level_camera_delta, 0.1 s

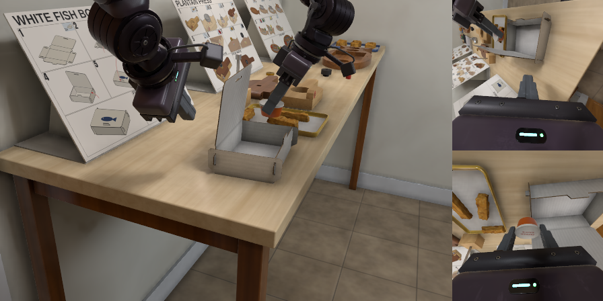R 102 252 825, -45 88 14, -32 -1 -95, 50. L -58 209 630, 28 70 65, -18 71 -68, 0. Base. Camera 342, 1 40 92, 100 -2 0

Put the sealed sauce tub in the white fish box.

R480508458500500500491 L501500499500500500501 B500500500
